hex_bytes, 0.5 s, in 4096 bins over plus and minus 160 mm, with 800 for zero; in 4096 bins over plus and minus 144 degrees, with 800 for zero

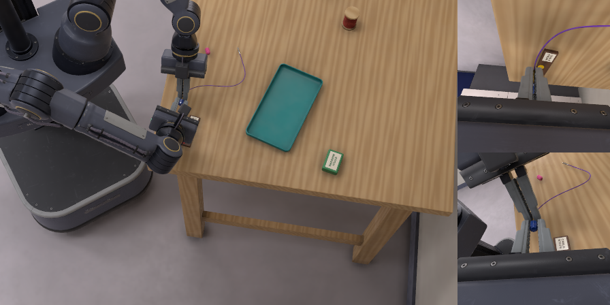R -106 1551 797, 12 51 85, 93 25 -28, 12. L -101 1560 827, -7 87 -50, 99 0 -14, 3. Camera 2438, 1 92 39, 100 -1 0

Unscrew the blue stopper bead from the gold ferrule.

8028047FC801804485FFF800800800800800800FF4
